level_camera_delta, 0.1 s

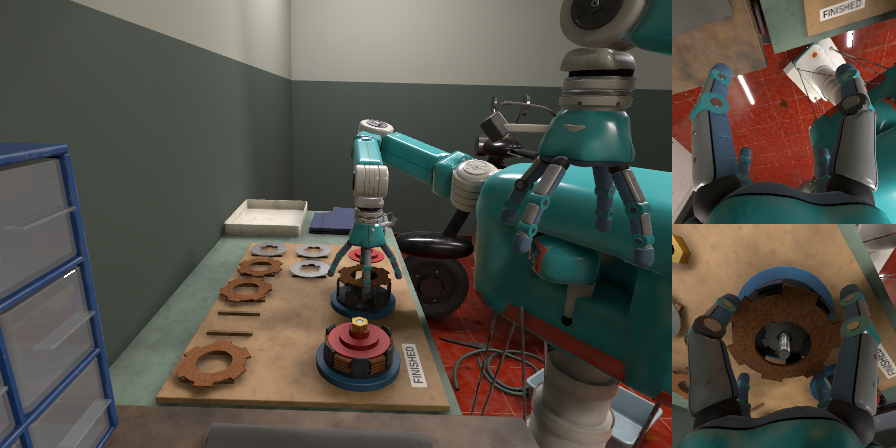R 74 377 812, -1 100 0, -1 0 -100, 115, tips 0 -65 124, 76 0 122, 0 64 124, -76 0 122. L 251 131 400, 0 100 0, -49 0 87, 126, tips 0 73 123, 73 0 123, 0 -73 123, -73 0 123. Base. Camera 1223, 1 31 95, 100 -2 0

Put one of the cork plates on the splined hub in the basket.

R500504500500500500485t500521502i500500500m500470501r500500500 L500500500 B500500500
